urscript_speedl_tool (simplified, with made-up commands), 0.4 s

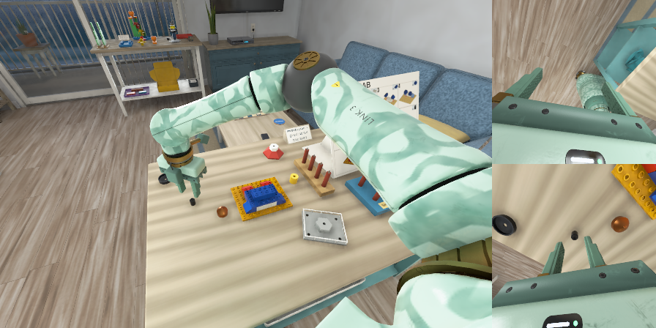R -162 436 373, -1 100 1, 94 1 -35, 38. L -553 216 55, 0 100 0, 83 0 56, 110. Base. Camera 1278, 0 67 74, 100 0 0

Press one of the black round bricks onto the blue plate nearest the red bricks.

right: speedl(in_tool([0.004, 0.002, 0.080, -0.03, -0.02, 0.00]), a=5)
right: rq_move(166)
left: speedl(in_tool([0.000, 0.000, 0.000, 0.00, 0.00, 0.00]), a=5)
left: rq_move(0)
set_base([0.000, 0.000, 0.000])
